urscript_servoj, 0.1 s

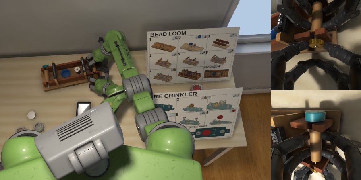R joints -15 47 16 16 58 -92 116, 622 78 47, -8 49 -87, 15 -85 -50, 15, tips 18 -16 145, 18 16 145, -18 15 145, -18 -16 145. L joints -37 -18 68 33 -23 -88 163, 547 72 36, 59 45 -67, 15 -88 -46, 21, tips 19 19 146, 18 -18 147, -18 -6 143, -18 6 143. Torso joints 734. Base. Camera -89 -91 1469, 37 -2 -93, -6 -100 0
servoj([-0.2659, 0.8245, 0.2751, 0.2715, 1.0115, -1.6081, 2.0273]) # right
rq_move(224) # right
set_thumb([0.018, -0.016, 0.145]) # right
set_index([0.018, 0.016, 0.145]) # right
set_middle([-0.018, 0.015, 0.145]) # right
set_ring([-0.018, -0.016, 0.145]) # right
servoj([-0.6451, -0.3127, 1.1817, 0.5754, -0.3943, -1.5321, 2.8408]) # left
rq_move(212) # left
set_thumb([0.019, 0.019, 0.146]) # left
set_index([0.018, -0.018, 0.147]) # left
set_middle([-0.018, -0.006, 0.143]) # left
set_ring([-0.018, 0.006, 0.143]) # left
set_torso([0.734])
set_base([0.000, 0.000, 0.0000])

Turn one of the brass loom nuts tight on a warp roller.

servoj([-0.2670, 0.8271, 0.2641, 0.2703, 1.0071, -1.6023, 2.0233]) # right
rq_move(254) # right
set_thumb([0.018, 0.004, 0.136]) # right
set_index([0.018, -0.012, 0.131]) # right
set_middle([-0.018, -0.012, 0.131]) # right
set_ring([-0.018, 0.013, 0.130]) # right
servoj([-0.6969, -0.1520, 1.0743, 0.4505, -0.4581, -1.6813, 2.8747]) # left
rq_move(215) # left
set_thumb([0.020, 0.019, 0.146]) # left
set_index([0.018, -0.019, 0.147]) # left
set_middle([-0.018, -0.007, 0.143]) # left
set_ring([-0.018, 0.007, 0.143]) # left
set_base([0.000, 0.000, -0.0002])
